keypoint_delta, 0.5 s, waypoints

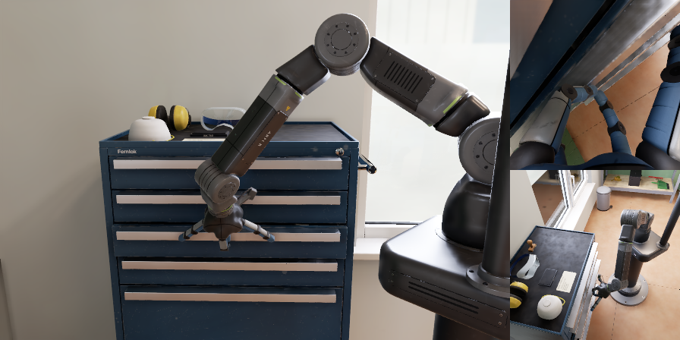R -75 418 997, 2 80 60, -3 61 -80, 0, tips 0 -6 145, 114 0 129, 0 9 147, -113 0 131. Camera 476, 0 23 97, 100 0 0

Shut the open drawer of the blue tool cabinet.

R501499511t500507495i494500505m500483489r508500506
